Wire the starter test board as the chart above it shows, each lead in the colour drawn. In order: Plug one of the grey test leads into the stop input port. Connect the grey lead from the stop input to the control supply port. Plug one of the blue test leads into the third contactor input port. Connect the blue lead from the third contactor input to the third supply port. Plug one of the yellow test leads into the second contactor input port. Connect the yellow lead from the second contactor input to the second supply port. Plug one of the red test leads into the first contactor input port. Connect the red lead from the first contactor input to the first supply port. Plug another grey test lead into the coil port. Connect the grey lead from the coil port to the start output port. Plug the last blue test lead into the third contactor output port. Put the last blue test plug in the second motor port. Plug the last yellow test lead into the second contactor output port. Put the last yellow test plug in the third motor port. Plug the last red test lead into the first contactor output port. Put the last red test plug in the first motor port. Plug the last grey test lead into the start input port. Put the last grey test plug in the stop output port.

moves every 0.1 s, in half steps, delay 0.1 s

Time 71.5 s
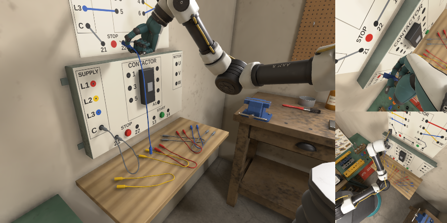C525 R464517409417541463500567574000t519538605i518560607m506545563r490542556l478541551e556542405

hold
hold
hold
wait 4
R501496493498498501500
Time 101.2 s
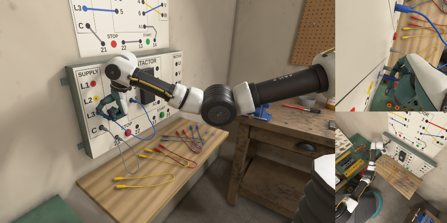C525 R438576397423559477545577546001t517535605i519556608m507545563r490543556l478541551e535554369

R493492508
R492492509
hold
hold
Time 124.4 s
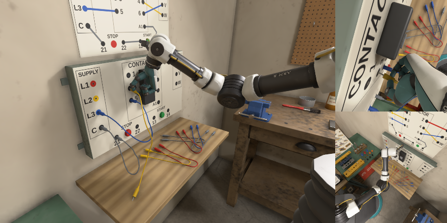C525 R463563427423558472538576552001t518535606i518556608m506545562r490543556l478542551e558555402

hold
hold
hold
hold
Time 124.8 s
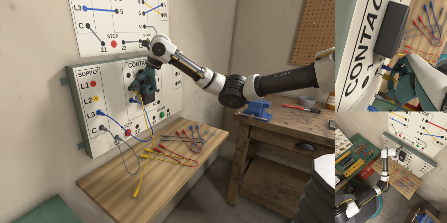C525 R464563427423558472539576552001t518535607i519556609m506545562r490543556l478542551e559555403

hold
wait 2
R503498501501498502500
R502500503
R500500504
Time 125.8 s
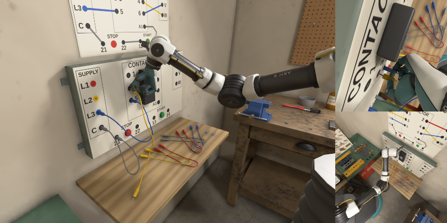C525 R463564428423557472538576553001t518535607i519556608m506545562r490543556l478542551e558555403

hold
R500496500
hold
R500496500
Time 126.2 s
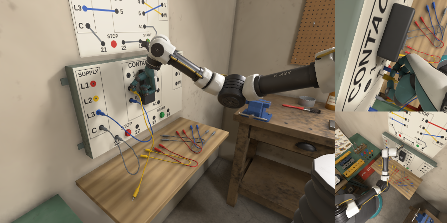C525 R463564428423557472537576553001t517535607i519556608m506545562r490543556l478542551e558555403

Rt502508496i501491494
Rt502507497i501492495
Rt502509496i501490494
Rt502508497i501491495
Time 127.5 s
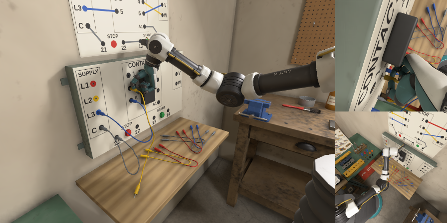C525 R462562430423557472538576553001t515535606i518557609m506545562r490543556l478542551e556553402

hold
hold
R500496500t502508496i502491495
R502496499t501500500i500499500
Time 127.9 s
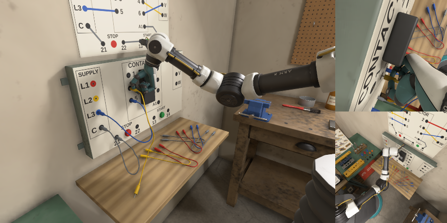C525 R462562430423557472538576553001t516535606i518557609m506545562r490543556l478542551e556553402

R503496498t500498500i500502500
R504496495t500496501i499504500
R507496489499502498500t500496501i500504499
R512498484497508495500t500497500i500503500
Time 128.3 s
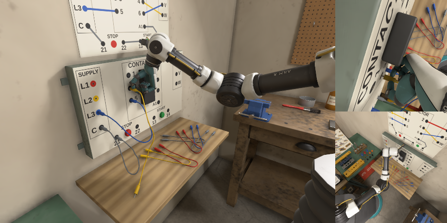C525 R462562430423557472538576553005t516532607i518559609m506545562r490543556l478542551e557553402

R511498480494510494500t500501499i499503500m500499502r500499501l500499501
R511498480494510494500t501502499i500502499m500499506r500499502l500499504
R509496488i500501499r500498506l500499503
R506496494t501500500m500500506r500499504l501499505
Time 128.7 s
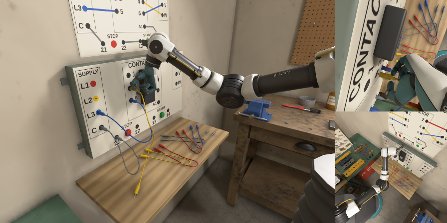C525 R464562427423559476544576547007t516532606i518563608m506544566r490542558l478541553e556554401

Rt501500500m500500506r500497504l501499504
Rt501504500i500495500m500500506r500499505l501499505
hold
Ri501495500
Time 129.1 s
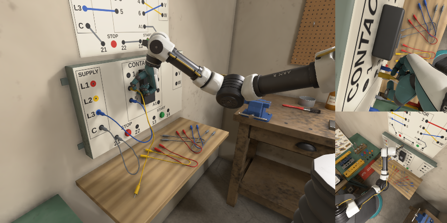C525 R464563427424560475544576547003t517534606i518560608m506544574r490539564l479539559e556554401

Rt500502500i501495500
Ri501495500
Rt500498500i500499499
Rt500501498i500497497m500500499r500500499l500500499
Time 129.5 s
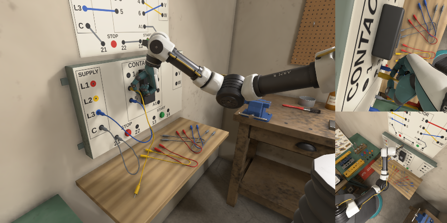C525 R464563427424560475544576547000t517536606i519556609m506544575r490540566l479539560e556554401

Rt501505497i501494496m500500497r500500497l500500497
Rt501507496i501492495l501500497
R498496501t501505498i501495498m500500497r500500497
R493496504m500500497r500500497l501501497
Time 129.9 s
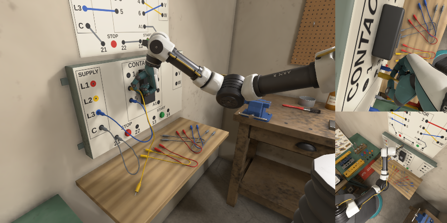C525 R464563427424560475544576547000t517536605i519554607m506544572r490540563l479539557e556554401

R490496506m500500497
R487496510t501506497i501494497m500500497r500500497l500500498
R484498512t502507497i502493497m500500497r500501497l500500498
R480498514t503508496i502491496m500500497l500500498
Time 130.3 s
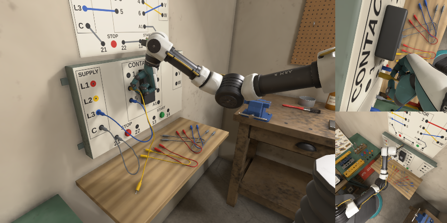C525 R463562428424560475544576547000t516537605i519555607m506544568r490540559l479540555e554554400

Rt502509496i501490495m500500497r500501498l500501498
Rt503511495i501488494m500500497l500501498
Rr499501499
Rm500501498l500501499
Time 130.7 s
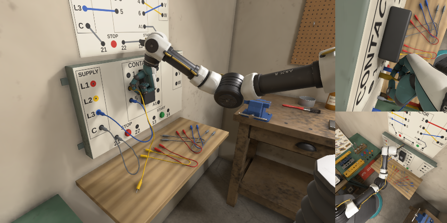C525 R462562429424560475544576547000t515537605i519555607m507544564r490541557l478541552e552553398

Rr500501499
R491498505t503509496i502490495m500501500r500501500
R494498501t503502499i501497498m500499505r500500502l500500502
R497496499t502495502i499506500m500499508r500499505l501497505
R502496495t502492502i499509501m500499506r500499508l500498504
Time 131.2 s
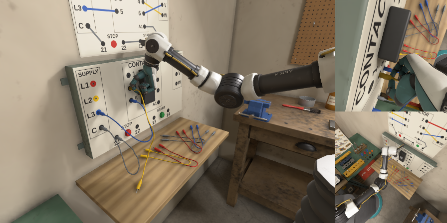C525 R462563428423559476544576547000t516537605i519556607m507544566r490542558l478541553e553553399

R509494495t503492502i499509501r500499507
R519486496m500500502l500500502
R536476495t500499500i500501500m500500504
R558470488l501500502
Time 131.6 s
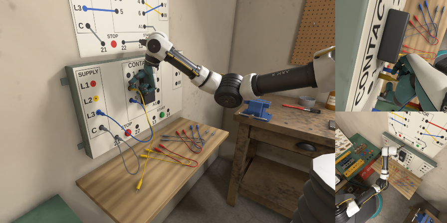C525 R464562429423560476544576547011t518529607i518566608m507544571r490540566l478539557e555554401

R563474478503494501500t499500500i499500500l501500502
R552482466503486501500
R532492452504476500500
R519498441507468501500l500500501
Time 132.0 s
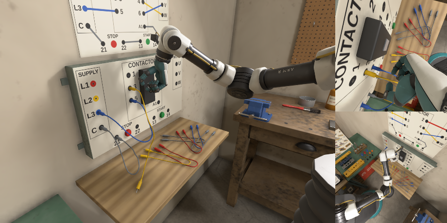C525 R475558424424560473541575551011t517529607i517566608m507544574r490540566l479539559e569550413

R511502434510462501500
R511502434511460503500
R512502436511460503500
R514502435510462501500
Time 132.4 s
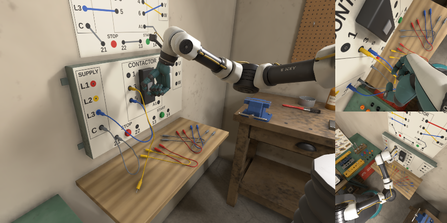C525 R477559411432561459525572565011t517529607i517566608m507544574r490540566l479539560e576547418

R512502436510462501500
R511502434510462501500
R507500448508470502500
R504500470504484502500
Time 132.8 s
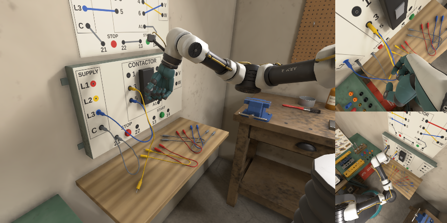C525 R480560398444564447506567574011t517529607i517566608m507544574r490540566l479539560e577548418

hold
hold
hold
hold
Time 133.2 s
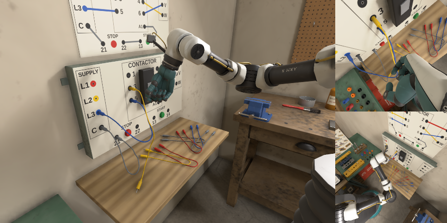C525 R480560396446564445502566575011t517529607i517566608m507544574r490540566l479539560e578548418

hold
R497496495
hold
hold
hold
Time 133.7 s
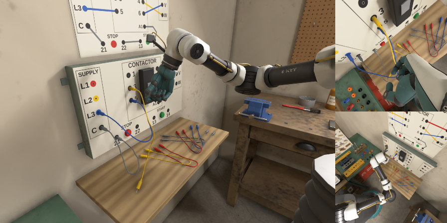C525 R480560396445563445502566575011t517529607i517566608m507544574r490540566l479539560e577550418

B500500499
B502502490
B505505473
B509508455
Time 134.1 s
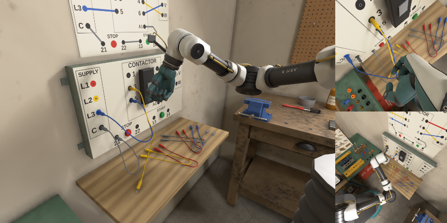C525 R482560398444564446504566575011t517529607i517566608m507544574r490540566l479539560e578550418

B511510442
B512511437
B512511439
B510509447
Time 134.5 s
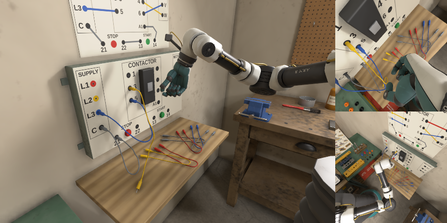C525 R495560414436564456516566573011t517529607i517566608m507544574r490540566l479539560e592550418

B507506463
B503503482
hold
hold
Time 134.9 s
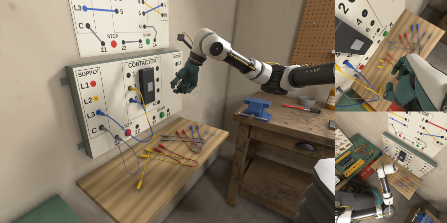C525 R503560422433564462523566571011t517529607i517566608m507544574r490540566l479539560e603549417

hold
hold
hold
hold
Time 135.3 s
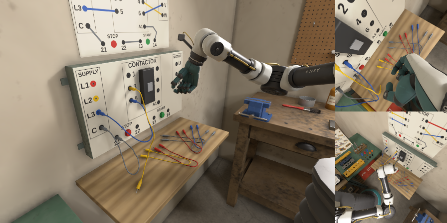C525 R504560422433564462522566571011t517529607i517566608m507544574r490540566l479539560e603549417

hold
hold
R497530474509486500500
R493564451517472502500
R492584433520464503500
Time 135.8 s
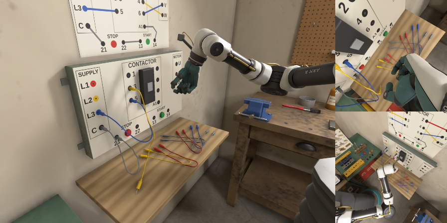C525 R503562421434564461520565573011t517529607i517566608m507544574r490540566l479539560e603551416

R497580433520464503500
R500574431520464503500
R503572432520464503500
R505564433520466503500
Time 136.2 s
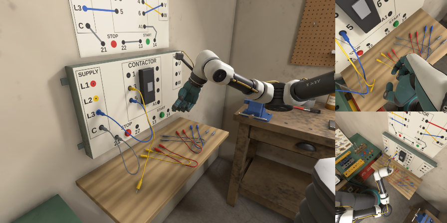C525 R503579408443569455500554584011t517529607i517566608m507544574r490540566l479539560e605566409

R507560436520466503500
R507554439519464505500
R506554441519464505500
R505548444520464503500
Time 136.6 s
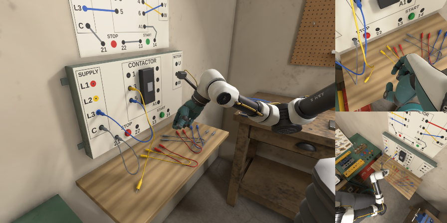C525 R505592395453574452477542588011t517529607i517566608m507544574r490540566l479539560e606582395

R503544448520464503500
R497542454518464504500
R492540458518464504500
R490538462518464504500
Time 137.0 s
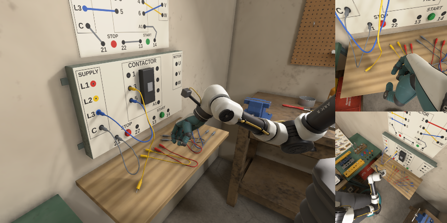C525 R505602385464580452454530584011t517529607i517566608m507544574r490540566l479539560e608592381

R486538467518464504500
R482538471518464504500
R476536474518462504500
R471536477518462504500
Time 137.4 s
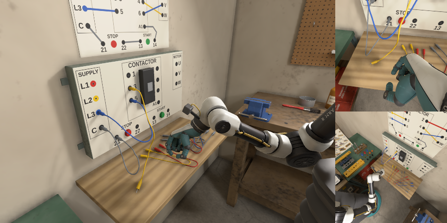C525 R503610379474585454434519573011t517529607i517566608m507544574r490540566l479539560e606597371

R468536479516464505500
R464536481517464506500
R461536483517464506500
R456534488519464505500
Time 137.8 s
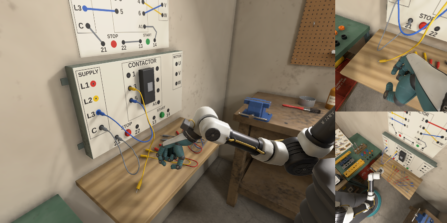C525 R497618375483590459417509555011t517529607i517566608m507544574r490540566l479539560e601598365

R454534492516466505500
R445532501514474504500
R438530508508484502500
R431526516
